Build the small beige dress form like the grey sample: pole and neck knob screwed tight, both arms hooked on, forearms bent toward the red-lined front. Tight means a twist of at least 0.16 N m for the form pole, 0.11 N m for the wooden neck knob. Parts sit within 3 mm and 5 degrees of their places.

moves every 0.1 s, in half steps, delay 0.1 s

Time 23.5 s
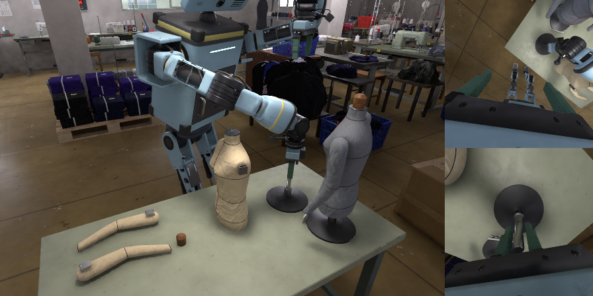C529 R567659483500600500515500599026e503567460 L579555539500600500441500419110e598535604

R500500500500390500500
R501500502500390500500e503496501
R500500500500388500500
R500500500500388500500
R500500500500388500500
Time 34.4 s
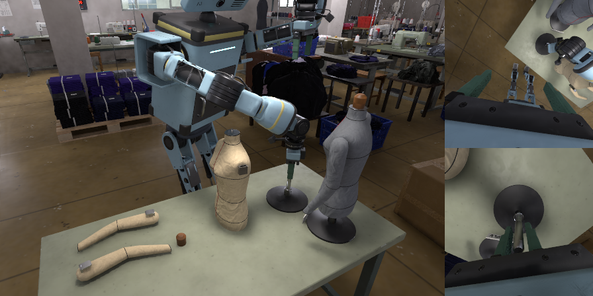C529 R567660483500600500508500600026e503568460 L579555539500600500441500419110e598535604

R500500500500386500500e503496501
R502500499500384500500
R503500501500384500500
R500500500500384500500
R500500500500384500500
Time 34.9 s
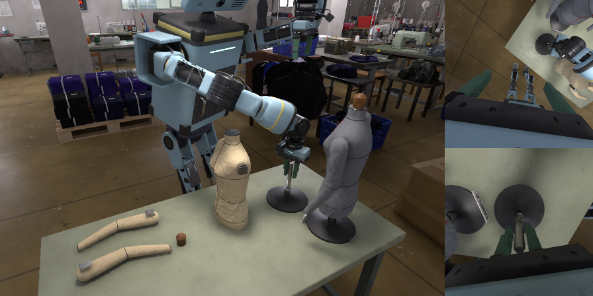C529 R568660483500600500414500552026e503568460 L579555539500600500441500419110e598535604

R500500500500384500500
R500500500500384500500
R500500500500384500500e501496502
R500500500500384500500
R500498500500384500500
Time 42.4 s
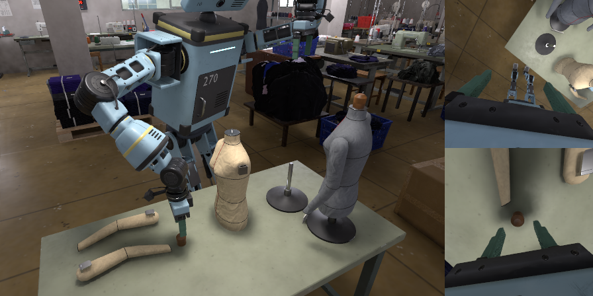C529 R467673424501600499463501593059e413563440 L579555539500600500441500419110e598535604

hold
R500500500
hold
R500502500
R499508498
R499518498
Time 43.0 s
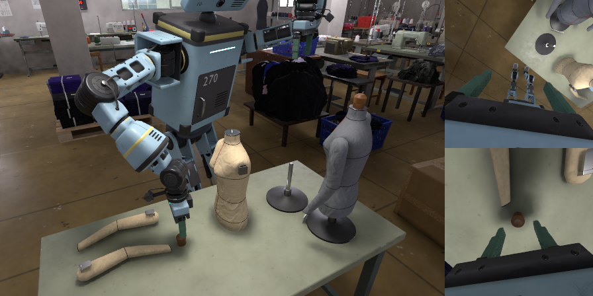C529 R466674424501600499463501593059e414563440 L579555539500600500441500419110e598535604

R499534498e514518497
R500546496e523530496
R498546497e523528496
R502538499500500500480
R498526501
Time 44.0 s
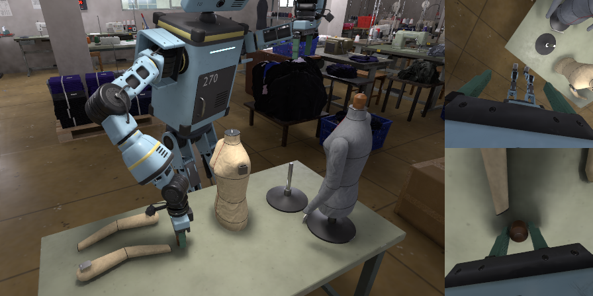C529 R466687423501600500463500593039e421570438 L579555539500600500441500419110e598535604

hold
hold
hold
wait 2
R500486500
R500470500500498500500
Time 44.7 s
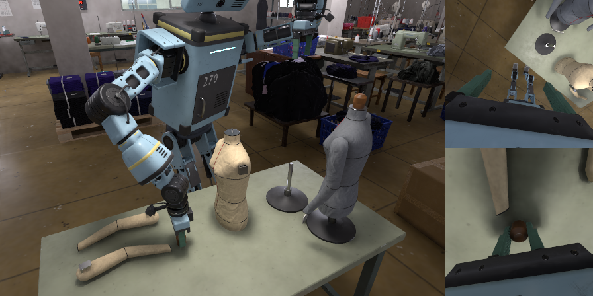C529 R466686423500600500463500593032e421570438 L579555539500600500441500419110e598535604

R500442504500488500500
R499418514500476500500
R499400526500456500500
R501388534500438500500
R502382540501424502500
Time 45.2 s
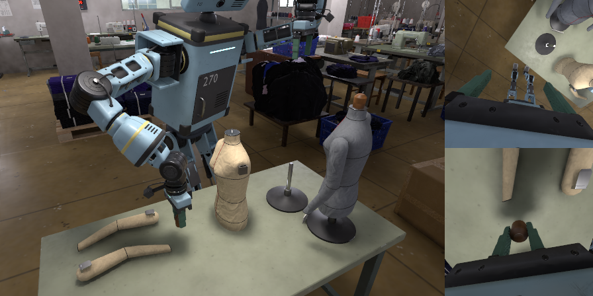C529 R466665427501600499441501580032e409563442 L579555539500600500441500419110e598535604

R505384545501416502500
R514388545501414502500
R523388544501414502500
R535390545501412502500
R544392542501412502500
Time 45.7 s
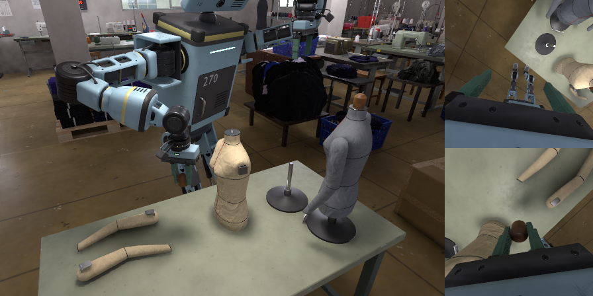C529 R470633439501600499401501514032e396557449 L579555539500600500441500419110e598535604

R550392540500414500500
R553394541500412500500
R559398540501412502500
R567404538501414502500e577468461
R579412534500412500500e594458463
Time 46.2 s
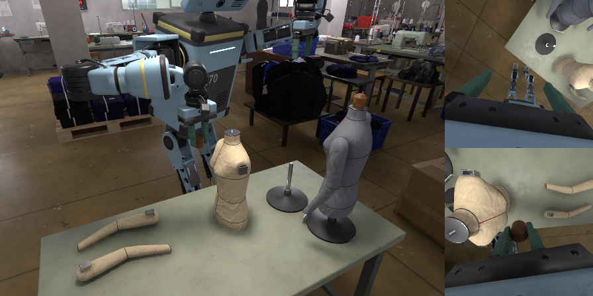C529 R485604450501600500423501436032e405554443 L579555539500600500441500419110e598535604

R586424527500416500500e599458467
R583450524501426502500
R574470520500438500500
R551496513499458498500
R529512507499476498500
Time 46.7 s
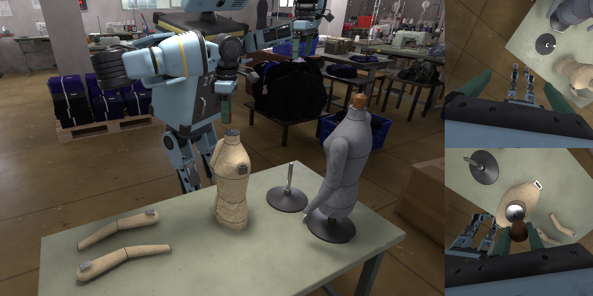C529 R506589457500600500482500402032e430545435 L579555539500600500441500419110e598535604

R511512503500488500500
R503508501500496500500
hold
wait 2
R500502500
R502502499
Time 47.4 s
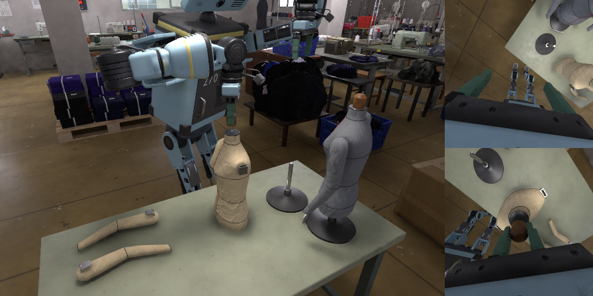C529 R508592457501600500490500401032e434545435 L579555539500600500441500419110e598535604

R503504498
R503508498
R503510498
R502510499
R500510500
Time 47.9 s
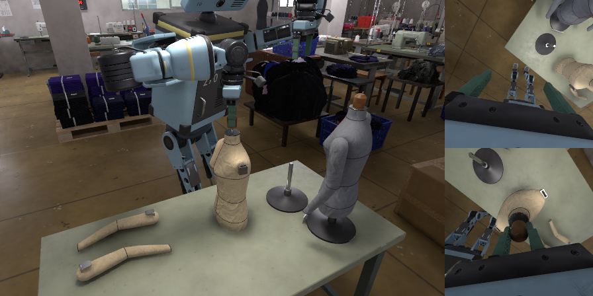C529 R509593457500600500490500401032e435546434 L579555539500600500441500419110e598535604

R500512500
R500512500
R500512500
R500512500
R500510500
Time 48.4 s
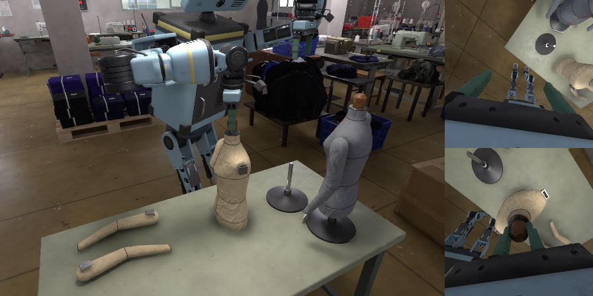C529 R509597457500600500490500401032e435547434 L579555539500600500441500419110e598535604

R500508500
R500500500
hold
hold
hold
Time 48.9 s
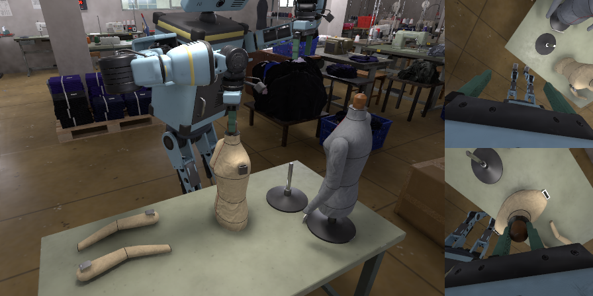C529 R509597457500600500490500401032e435547434 L579555539500600500441500419110e598535604

hold
hold
R500502500500548500500
R500506500500596500500
R500506500500610500500
R498506501502610499500e498496501
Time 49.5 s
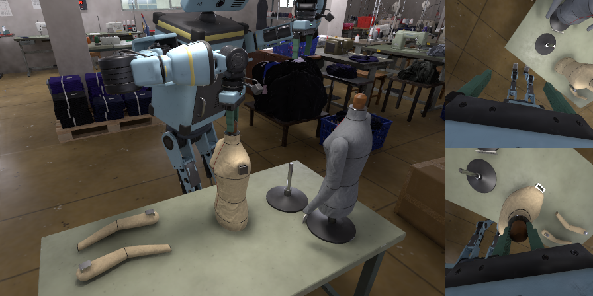C529 R509597457501600500456500410032e435548434 L579555539500600500441500419110e598535604

R499506503502612499500
R501506502502612499500
R501506502502612499500
R501506502502612499500e498496501
R501506502502612499500
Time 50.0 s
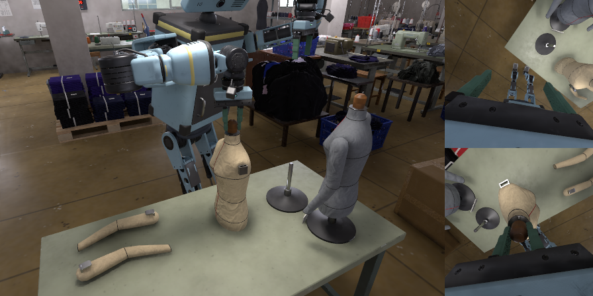C529 R509597457500600499400500495032e435547434 L579555539500600500441500419110e598535604

R501506502502612499500
R501506502502612499500e497500499
R501506502501612497500
R501506502501610497500
R500506500502612499500e498498501
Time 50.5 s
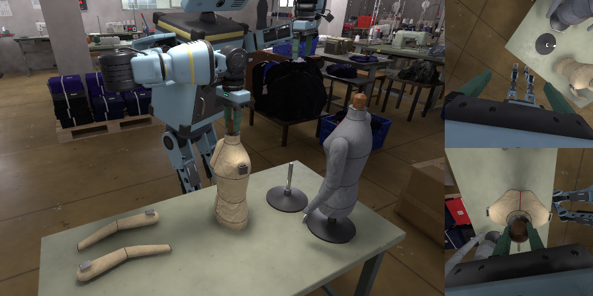C529 R509597457500600499448501585032e435546434 L579555539500600500441500419110e598535604

R500506500502612499500
R501506502502612499500e498494501
R503506501502612499500
R503506501502612499500
R502506499502612499500
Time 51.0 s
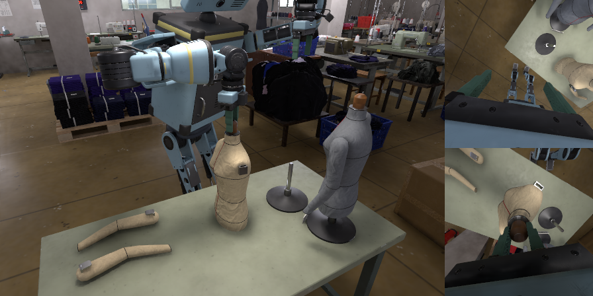C529 R509598457501600499550501587032e435545435 L579555539500600500441500419110e598535604

R502506499502612499500e498496501
R502506499503612498500
R502506499503612498500
R502506499502612499500
R502506499501612497500e496496500
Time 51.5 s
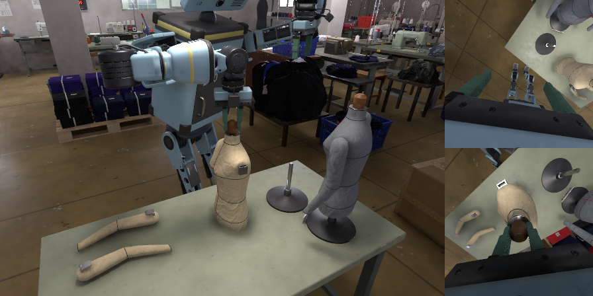C529 R509598457500600500599500487032e435545435 L579555539500600500441500419110e598535604

R502506499501608497514
R500506500502574499511
hold
R500500500499504498500
R500500500499498498500
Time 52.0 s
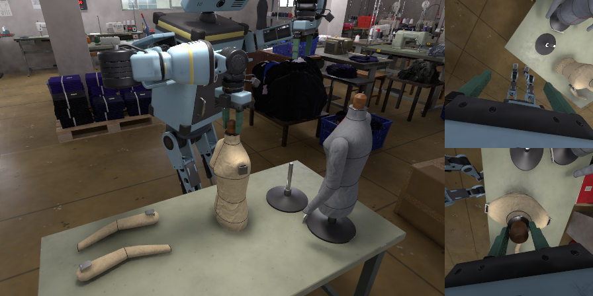C529 R509598457500600500572500430043e435544435 L579555539500600500441500419110e598535604

R500498500500462500500
R502494499500416500500e503496501
R502496499498394501500
R500498500498390501500
R498500501500388500500
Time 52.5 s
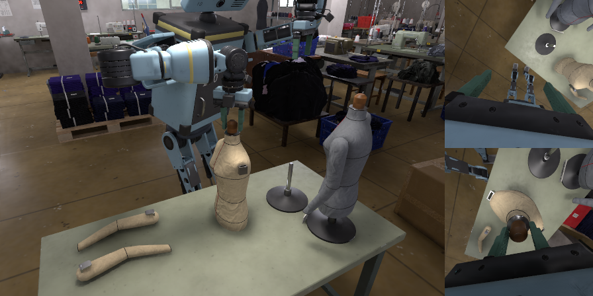C529 R509598457501600500597499475043e435544435 L579555539500600500441500419110e598535604

R500500500500388500500e500500500
R500502500499390498500
R500500500499390498500
R500500500498388501500
R500500500498388501500e500496500
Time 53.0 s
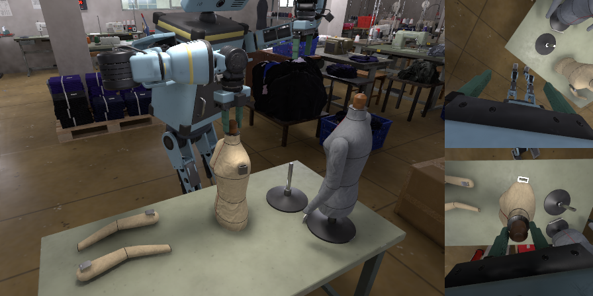C529 R509598457501600500560500580043e435546435 L579555539500600500441500419110e598535604

R500502500500390500500
R500500500500388500500
R500500500500388500500
R500500500500388500500
R499500498499388498500e498498501
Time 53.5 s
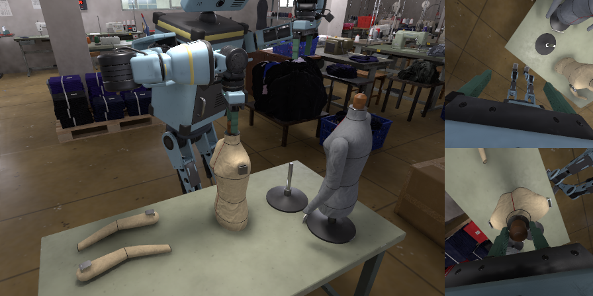C529 R509598457501600500469500595043e435546434 L579555539500600500441500419110e598535604

R500500500499388498500
R500500500498390501500
R500502500498390501500
R502500499500388500500e500500500
R500500500500388500500
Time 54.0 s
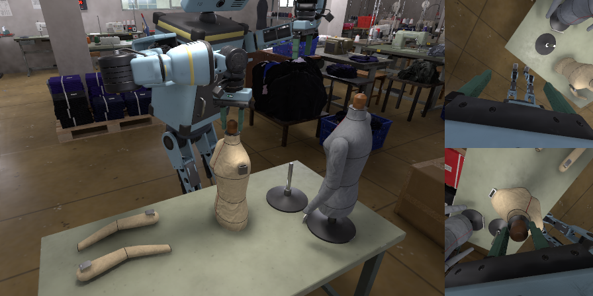C529 R509598457501600500402501519043e435547434 L579555539500600500441500419110e598535604

R500500500500388500500
R498502501498388501500
R500500500497390499500e500498500
R500500500500390500500
R500500500500390500460
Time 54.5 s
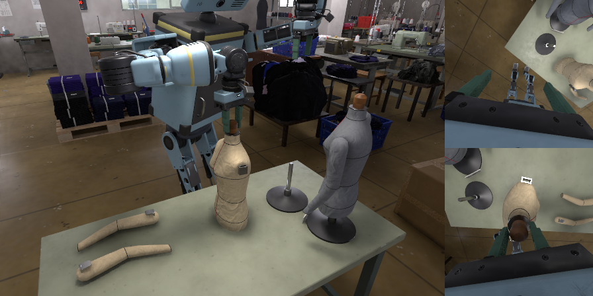C529 R509598457501600500436500423043e435548434 L579555539500600500441500419110e598535604

R500500500500420500460
R500500500500464500460
R500500500500492500467
hold
hold
